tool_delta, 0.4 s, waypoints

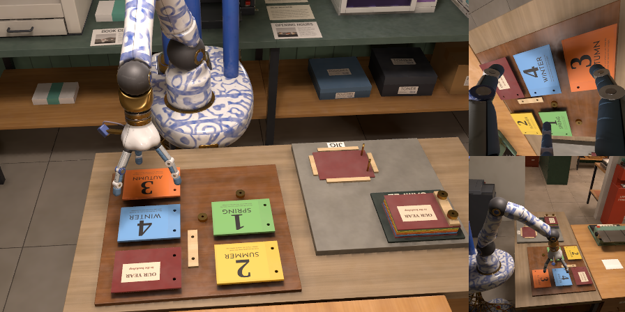R -217 851 896, 0 98 -19, 66 15 74, 142, tips 0 -82 147, 71 41 147, -71 41 147. Base. Camera 995, 0 66 75, 100 0 0

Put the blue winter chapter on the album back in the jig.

R463487572482512468500t500500500i500500500m500500500 B500500500
